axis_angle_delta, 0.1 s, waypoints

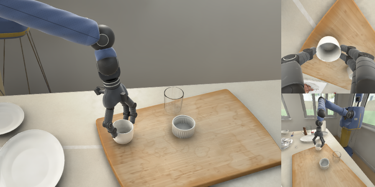R 560 -925 95, 16 -14 -98, 64 76 0, 71, tips 0 -47 176, 15 45 178, -15 48 178. Camera 456 -2191 1261, 11 78 -62, 99 -12 2

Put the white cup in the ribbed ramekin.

position: 0.6 0.1 2.3; rotation: 0.42 -0.26 0.87 0.5; gripper: 5.7; thumb: 0.0 1.5 -0.2; index: 0.0 -1.0 -0.1; middle: 0.0 -1.3 -0.1
